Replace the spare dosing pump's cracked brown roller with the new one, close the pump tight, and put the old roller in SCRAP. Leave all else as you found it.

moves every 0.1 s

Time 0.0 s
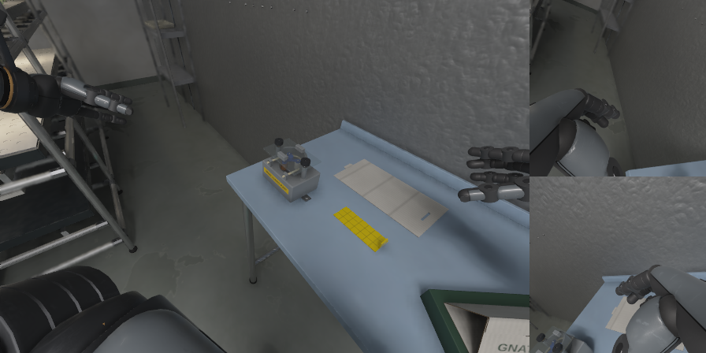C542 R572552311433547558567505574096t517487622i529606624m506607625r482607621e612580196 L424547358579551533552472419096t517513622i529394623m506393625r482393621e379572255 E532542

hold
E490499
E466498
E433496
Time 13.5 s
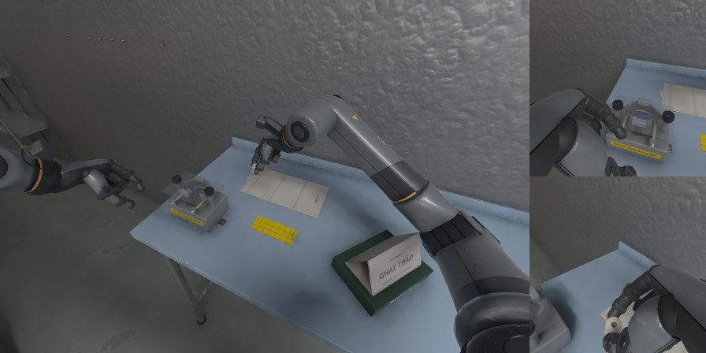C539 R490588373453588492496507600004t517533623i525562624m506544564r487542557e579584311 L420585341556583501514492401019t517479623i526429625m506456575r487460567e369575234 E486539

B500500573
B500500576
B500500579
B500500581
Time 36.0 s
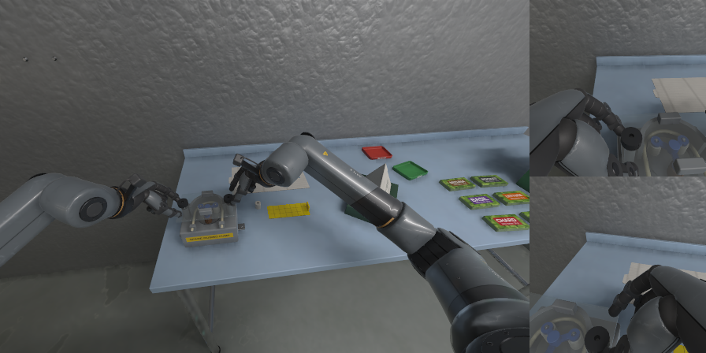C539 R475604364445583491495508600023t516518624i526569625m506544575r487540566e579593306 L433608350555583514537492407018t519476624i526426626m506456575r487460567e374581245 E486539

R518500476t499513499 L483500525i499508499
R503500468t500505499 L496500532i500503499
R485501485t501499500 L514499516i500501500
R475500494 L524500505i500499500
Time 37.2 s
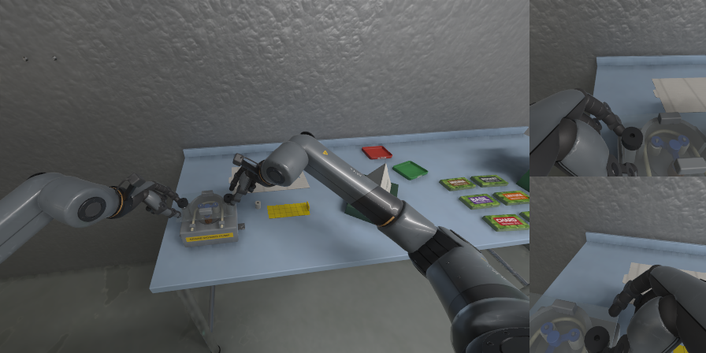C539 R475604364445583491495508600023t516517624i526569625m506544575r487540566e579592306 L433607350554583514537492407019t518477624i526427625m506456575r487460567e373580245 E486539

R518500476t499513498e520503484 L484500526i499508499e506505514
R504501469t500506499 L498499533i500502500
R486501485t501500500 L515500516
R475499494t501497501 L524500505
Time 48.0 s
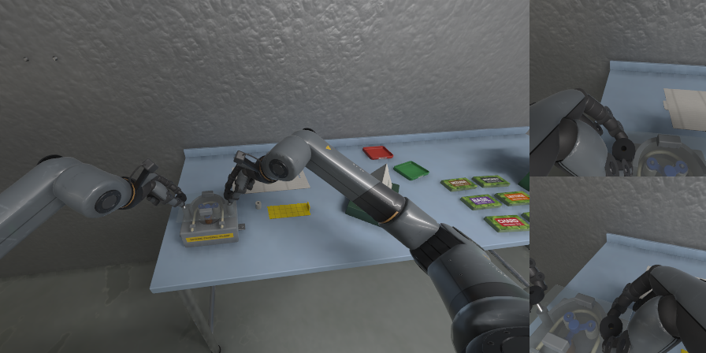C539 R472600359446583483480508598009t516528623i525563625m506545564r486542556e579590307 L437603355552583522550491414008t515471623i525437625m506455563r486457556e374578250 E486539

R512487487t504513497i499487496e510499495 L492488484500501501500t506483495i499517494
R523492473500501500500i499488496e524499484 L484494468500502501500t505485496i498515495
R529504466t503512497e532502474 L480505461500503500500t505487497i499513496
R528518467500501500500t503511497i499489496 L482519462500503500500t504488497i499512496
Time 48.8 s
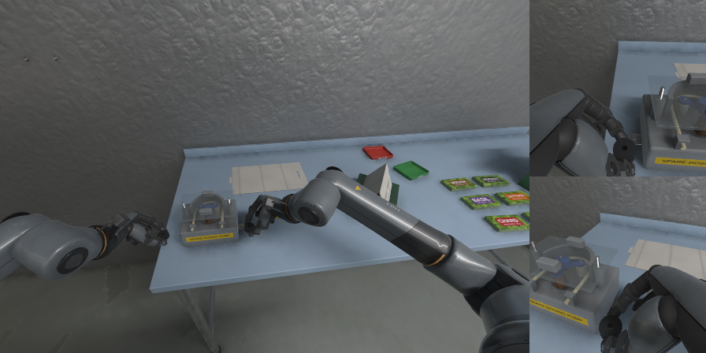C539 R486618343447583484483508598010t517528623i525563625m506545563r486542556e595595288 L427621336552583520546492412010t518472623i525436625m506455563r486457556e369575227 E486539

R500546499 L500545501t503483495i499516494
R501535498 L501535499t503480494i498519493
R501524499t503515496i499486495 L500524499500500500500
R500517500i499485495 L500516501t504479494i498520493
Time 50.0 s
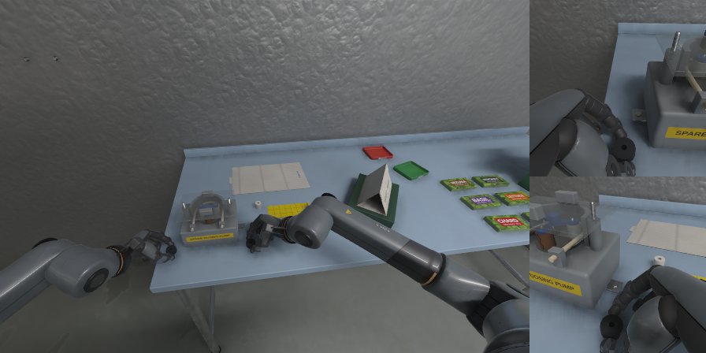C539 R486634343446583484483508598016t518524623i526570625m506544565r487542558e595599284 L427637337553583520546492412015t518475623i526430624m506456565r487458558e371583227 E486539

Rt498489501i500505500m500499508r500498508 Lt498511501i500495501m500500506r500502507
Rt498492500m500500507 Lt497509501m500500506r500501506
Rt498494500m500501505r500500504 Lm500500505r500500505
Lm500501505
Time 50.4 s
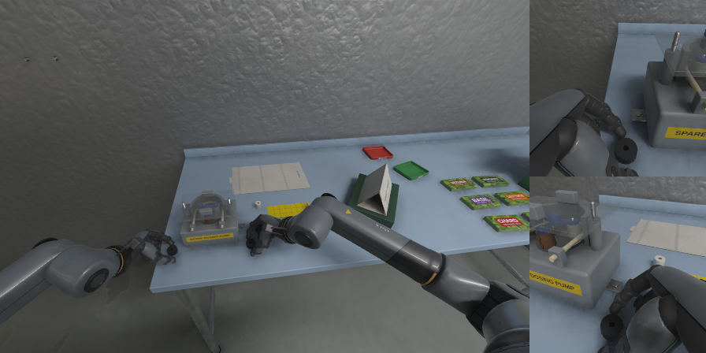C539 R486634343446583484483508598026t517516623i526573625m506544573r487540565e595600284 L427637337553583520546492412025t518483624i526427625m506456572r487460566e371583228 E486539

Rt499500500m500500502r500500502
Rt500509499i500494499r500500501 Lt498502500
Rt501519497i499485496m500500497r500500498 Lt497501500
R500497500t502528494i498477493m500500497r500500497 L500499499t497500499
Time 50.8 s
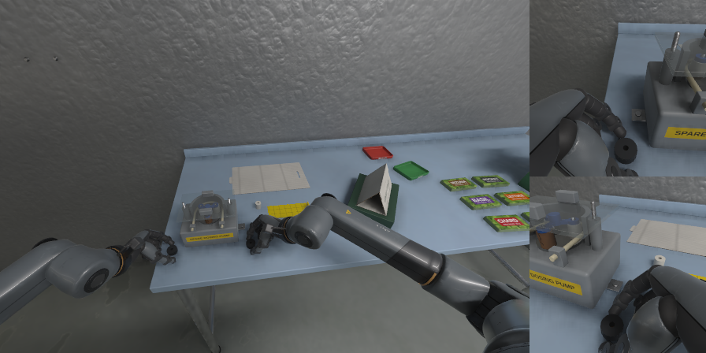C539 R486634343447583483483508598012t518526622i525564623m506544573r487540565e595600284 L427637337553583520546492412025t517483624i526427625m506457575r487460566e371583228 E486539

R500489501t499498501i501506502m500500501r500500501e500500501 L500494499
R499478501t499491502i501511503 L500487500t498506499i500494499
R500481499t500489502i501512502 L500488500t501510500i501489500
Rt500495501i501505501 Lt502514501i502484500
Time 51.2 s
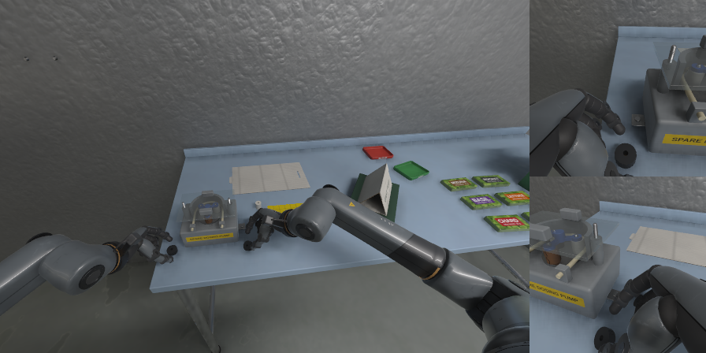C539 R486627343447583484483508598024t517519624i526574625m506544575r487540567e595598285 L427633336552583520546492412035t515490623i527420625m506457575r487460566e371581227 E486539

R500499500t500499500i500500499 Lt502516500i502482500
R500500500t500501500i500498500 Lt501517500i502482500
hold
Rt500501500
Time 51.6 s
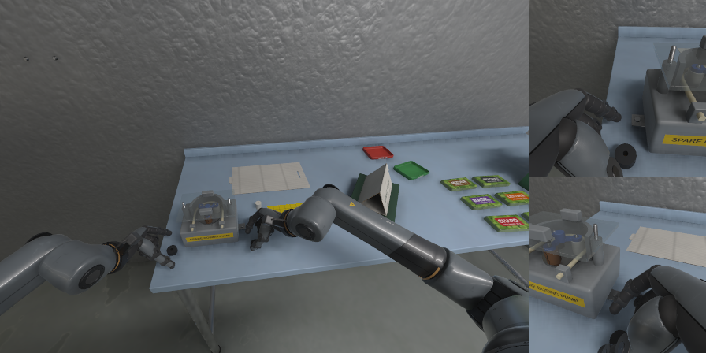C539 R486627343447583484483508598023t517519624i526573625m506544575r487540567e595598285 L427633336552583520546492412063t516507623i528400625m506457575r487460566e371581227 E486539

R500500501t500496500i500504500
R500500503501499499500t500490500i501510500
R500499504502497497500t500490500i501510500
R500498506502496495500
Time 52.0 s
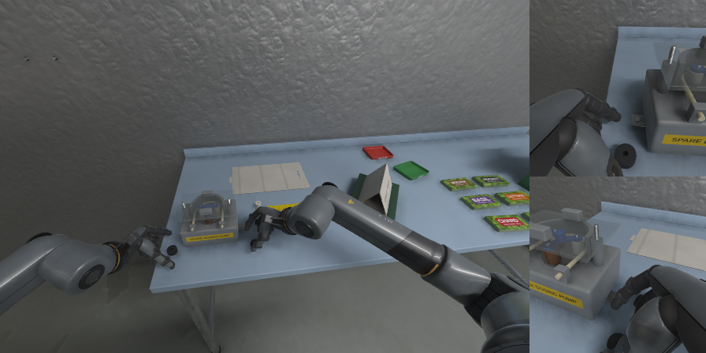C539 R486627344450585484480507598036t517511624i527582625m506544575r487540567e595597286 L427633336552583520546492412064t517509623i529399625m506457575r487460566e371581227 E486539

R499497508503496495500
R499497509503496495500
R499498508503496495500i500501500
R500498506502496496500
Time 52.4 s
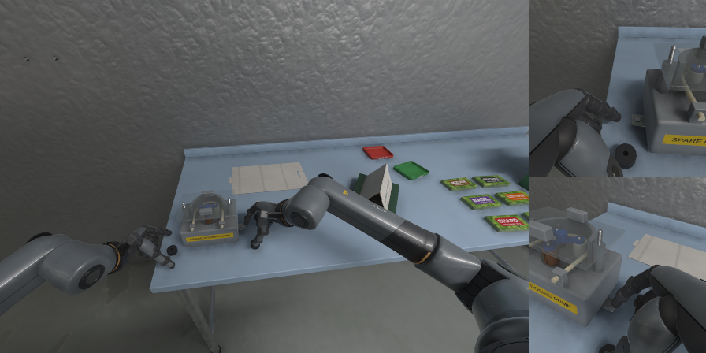C539 R486626347456589485475505597038t517509624i527583625m506544575r487540567e593595291 L427633336552583520546492412064t517509623i529399625m506457575r487460566e371581227 E486539

R500501504502498497500
R500508502501499499500
R499512501
R499508503
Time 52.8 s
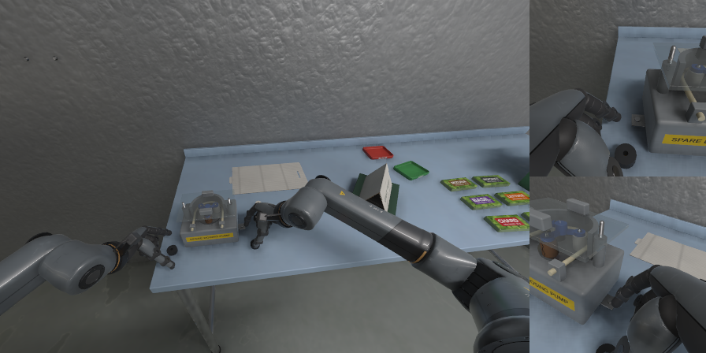C539 R486629349459590485473504596039t517509624i527584625m506544575r487540567e592595292 L427633336552583520546492412064t517509623i529399625m506457575r487460566e371581227 E486539

R498503505
R497500506
R497500506
R498500506
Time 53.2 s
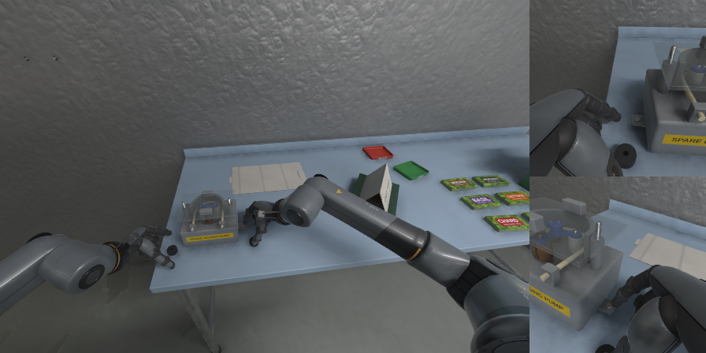C539 R485630352459590485473504596039t517509624i527584625m506544575r487540567e591596293 L427633336552583520546492412064t517509623i529399625m506457575r487460566e371581227 E486539

R498500506
R497500506
R500498506
R505492506
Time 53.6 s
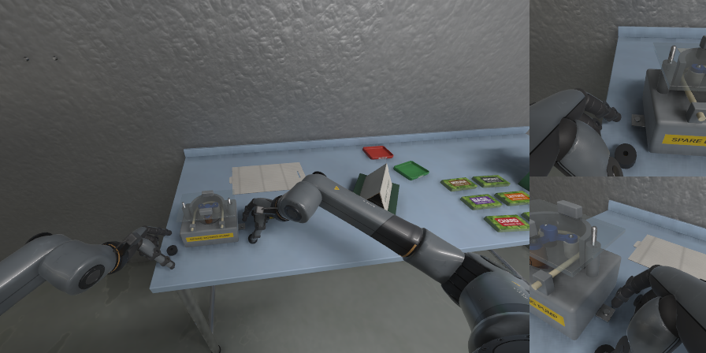C539 R485629354459590485473504596039t517509624i527584625m506544575r487540567e589596294 L427633336552583520546492412064t517509623i529399625m506457575r487460566e371581227 E486539

R509487507e504496500
R511485506
R510488505
R505494503
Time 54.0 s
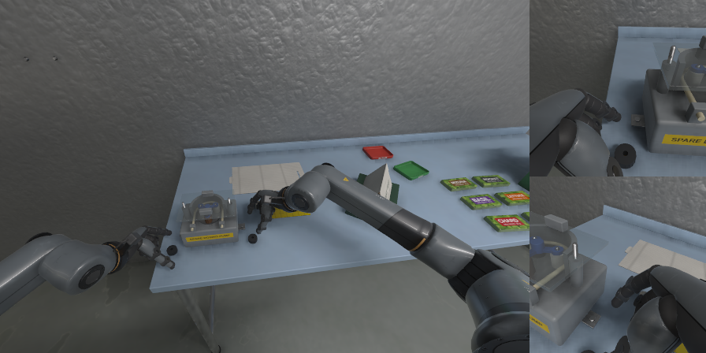C539 R488624357459590485473504596039t517509624i527584625m506544575r487540567e591593295 L427633336552583520546492412064t517509623i529399625m506457575r487460566e371581227 E486539

R501498501
hold
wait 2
R500492500 L500493500
R500482500 L500484499
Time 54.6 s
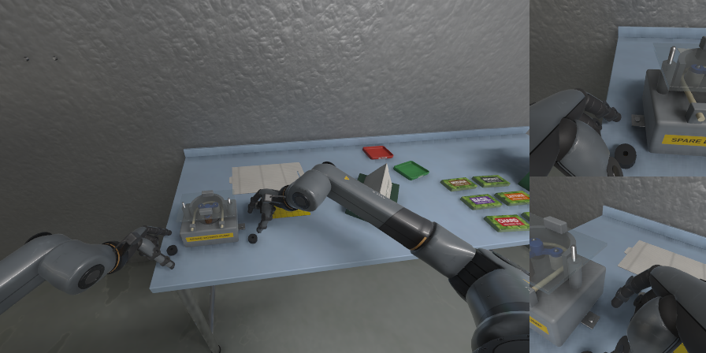C539 R489623357459590485473504596039t517509624i527584625m506544575r487540567e591593295 L427633336552583519546491412064t517509623i529399625m506457575r487460566e370581227 E486539

R500470500 L500474499
R500461500i500498500 L500466499
R499453500500501500500t500506500i499493500e497486513 L501459499
R498451498500504500500t500509500i499489500e495486514 L502454500
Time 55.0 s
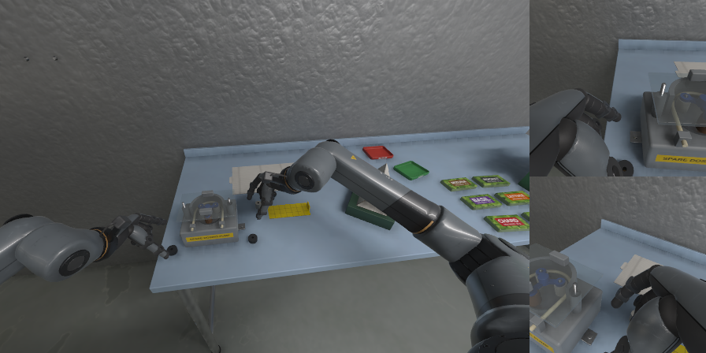C539 R489609357459590485473504596038t517509624i527583625m506544575r487540567e591587299 L427620336552583520546492412064t517509623i529399625m506457575r487460566e368574228 E486539

R498466495500510501500t500509500i499489500 L507454506500503500500
R496484491499515502500t500508500i499488500 L514458514500505500500
R496495490499517502500t500508500i499494500 L524473524501508500500
R496499490499518502500t500509500i499494500 L531487532502511500500
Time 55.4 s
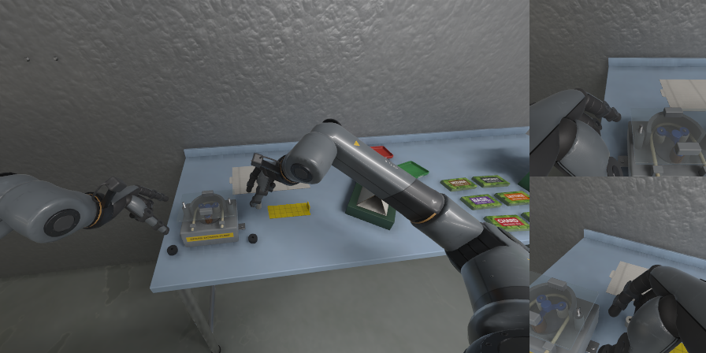C539 R487596354454589493494504600020t517520624i525568625m506544575r487540567e590584303 L433600342554583517540492409064t517509623i529399625m506457575r487460566e369572238 E486539

R495501490499518502500t501509498i499488497m500500499r500500499 L534496535502513500500
R495500490499518502500t500501500i500498500m500500501r500500499 L534499533501512500500
R495500489499519502500t500504499i500497499m500500499e485506508 L526502525501509500500
R495499489499519502500t500500501i501505501m500500501r500500501e482507509 L516504516502506500500
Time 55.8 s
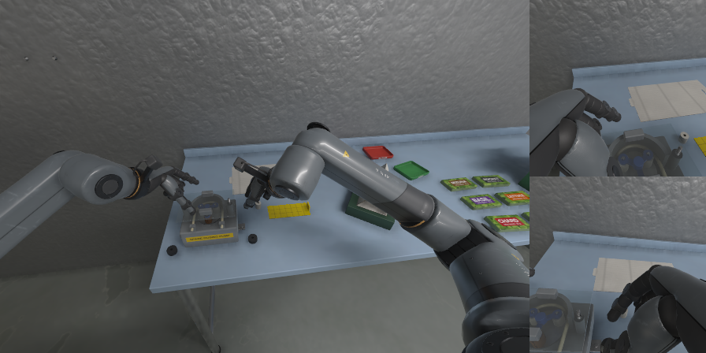C539 R485596349451587506522506597011t517526623i525563625m506544575r487540566e585586305 L447600355556583508523494403064t517509623i529399625m506457575r487460566e376577256 E486539

R494500488499518502500t500501500r500500501e482502511 L507503507
R494499488499518501500e484491516 L502501502
R495500488499518501500e484484518
R495500490499517502500e484481518
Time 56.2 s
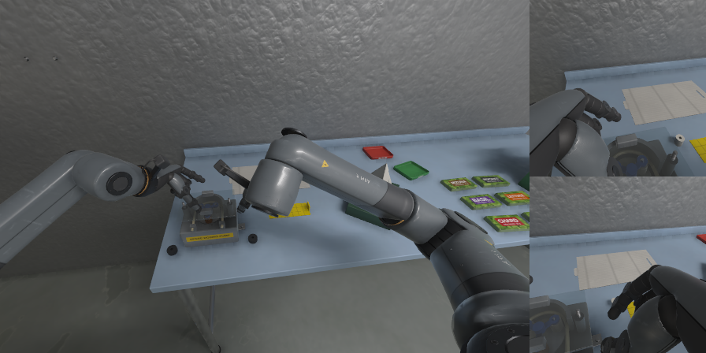C539 R483596345452586518548508587011t517527624i525565625m506544575r487540567e578583311 L449600358556583508521495402064t517509623i529399625m506457575r487460566e378579258 E486539

R496502493499513502500m500500499e486487513
R498503495500509501500e490493508
R499503497500505500500
hold
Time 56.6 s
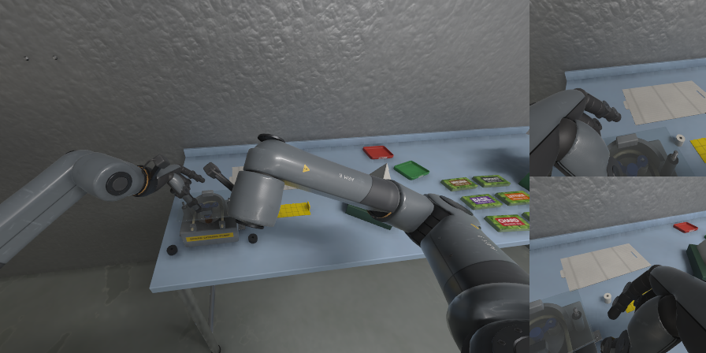C539 R482597343454585525560509579011t517527623i525566625m506544575r487540567e574579315 L449600358556582508521495402064t517509623i529399625m506457575r487460566e378579258 E486539

hold
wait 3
L499500500
hold
L499500500
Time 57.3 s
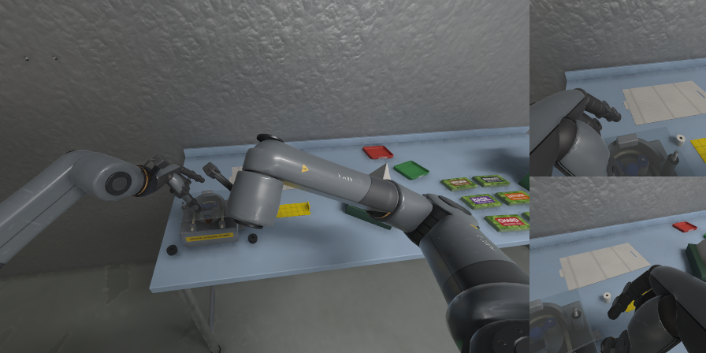C539 R482597343454585525560509579011t517527623i525566625m506544575r487540567e574579315 L449600358556582508521495402064t517509623i529399625m506457575r487460566e378579258 E486539

hold
hold
L504507500
L508515500t500496500i500502500
R500500501 L508517500t500494500i499504500
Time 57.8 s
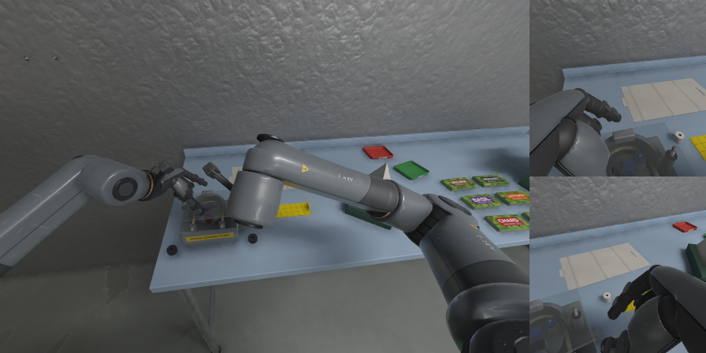C539 R482597343454585525560509579011t517527623i525566625m506544575r487540567e574579316 L451605358556582508521495402061t517506623i528401625m506457575r487460566e378580258 E486539

L505514500500501500500t500494500
L502508500t500495500i500503499
Lt500500501i500504499
Lt500501500i500504500
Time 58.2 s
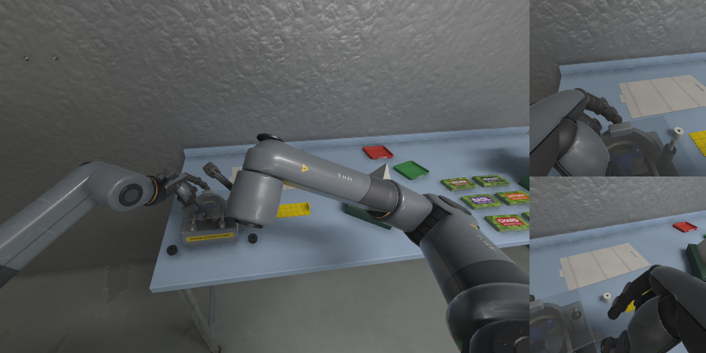C539 R482597343454585525560509579011t517527623i525566625m506544575r487540567e574579316 L452607358556582507520495402056t517503624i528406625m506457575r487460566e379581258 E486539

R500500500 Lt500492501i500505501
Lt500481501i499513502m500500497r500500498
Lt501471499i498523500r500500497
Lt502470499i498525499m500500497
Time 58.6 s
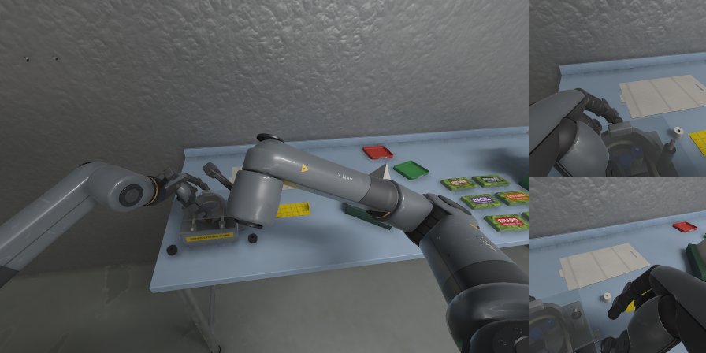C539 R482597343454585525560509579011t517527623i525566625m506544575r487540567e574579316 L452607358556582508521495402051t516500624i528408626m506457572r487460564e379581258 E486539

L500499499i498526499m500500497r500500497
L500498499t502473499i498524499m500500497r500500497
L499496499t503475500i498522500m500500497e501502499
L499494500t504477500i499521500m500500497r500500497
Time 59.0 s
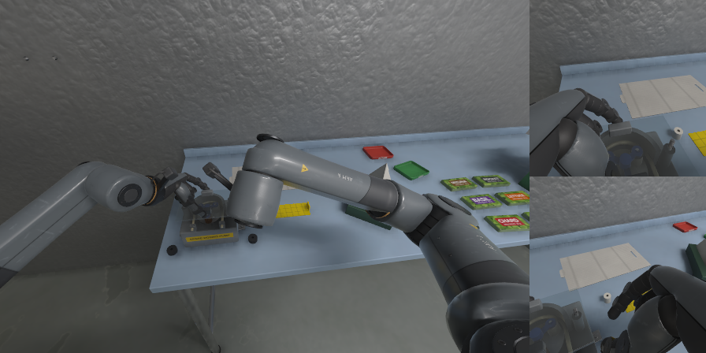C539 R482597343454585525560509579011t517527623i525566625m506544575r487540567e574579315 L452607357556582508521495402051t515499624i528408626m506457569r487460561e379582257 E486539

L500494500t504478500i499520500m500500497
L501494500m500500497r500499497
L500494500m500500497
L500494500r500499498
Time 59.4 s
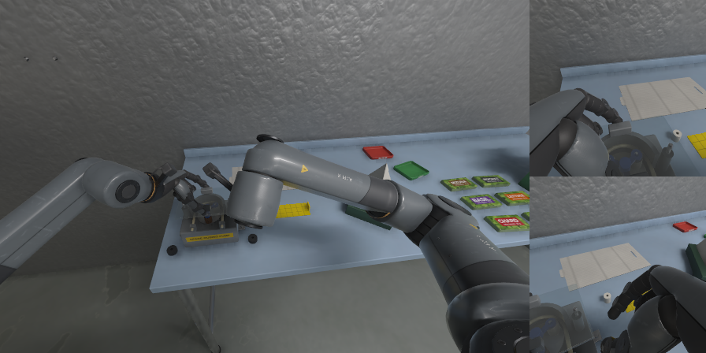C539 R482597343454585525560509579011t517527623i525566625m506544575r487540567e574579315 L452604357556582508521495402051t516499624i528408626m506456565r487459558e379581258 E486539

L500493499m500499498r500499498
L500493499
L500495500t503479500i498519500r500499499
hold
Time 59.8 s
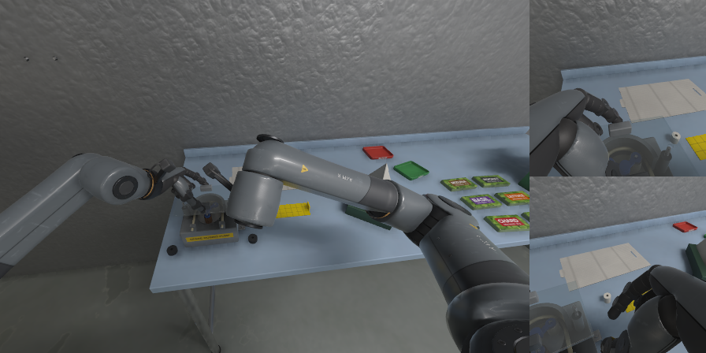C539 R482597343454585525560509579011t517527623i525566625m506544575r487540567e574579315 L452602357556582507520495402051t516499624i528408625m506456564r486458556e379580258 E486539

hold
L500499500
L499492501
L495485504t503480500i498518500
L484487516
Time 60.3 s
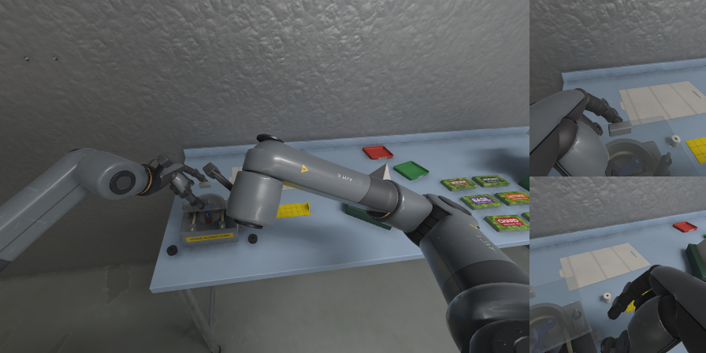C539 R482597343454585525560509579011t517527623i525566625m506544575r487540567e574579315 L451599358556582508520495402051t516499624i528407625m506455564r486457556e378579259 E486539

R499500500 L472492528t503481500
R493501503499499498500e493492506 L466495533i498517501
R486503507498499495500e483485512 L465497534t503482501i498516501
R475504513496499492500e470478518 L465497534t503483501
